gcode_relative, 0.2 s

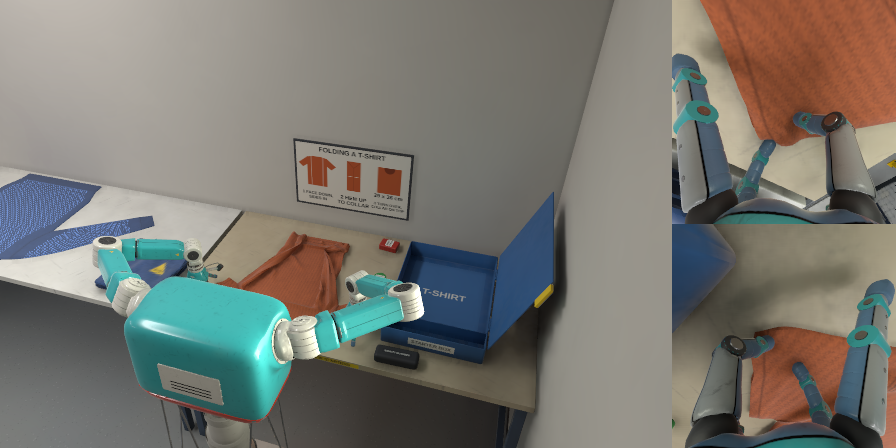R 429 -324 14, 1 0 -100, -11 99 0, 33, tips 0 -23 123, 95 0 110, 0 23 123, -96 0 109. L 421 307 13, 0 0 -100, -13 -99 0, 32, tips 0 23 123, 96 0 109, 0 -23 123, -96 0 108. Base. Camera -917 -684 1456, 78 25 -58, 30 -95 -1

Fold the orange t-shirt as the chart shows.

T1 G91 G1 X-0.1 Y0.6 Z-0.1 A0.0 B0.0 C0.0 S26.1
T1 M100 (thumb) 0.0 4.7 -0.1
T1 M100 (index) -0.9 0.0 0.9
T1 M100 (middle) 0.0 -4.8 -0.1
T2 G91 G1 X-0.1 Y-0.6 Z-0.1 A0.0 B0.0 C0.0 S25.5
T2 M100 (thumb) 0.0 -4.5 0.4
T2 M100 (middle) 0.0 4.1 0.0
